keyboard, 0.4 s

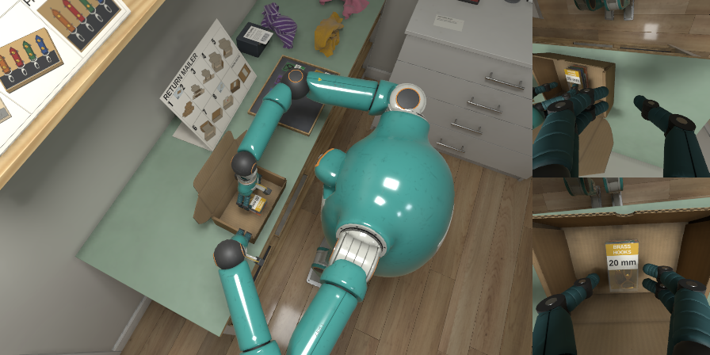R -109 1099 463, 1 100 0, -46 0 -89, 60, tips 0 -39 146, 12 38 147, -12 38 146. L -137 1013 255, -4 95 30, -43 26 -87, 35, tips 0 26 146, 12 -25 147, -12 -25 147. Base. Camera 2032, -5 90 44, 100 5 0

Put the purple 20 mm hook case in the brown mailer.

R> d43 r36 w53
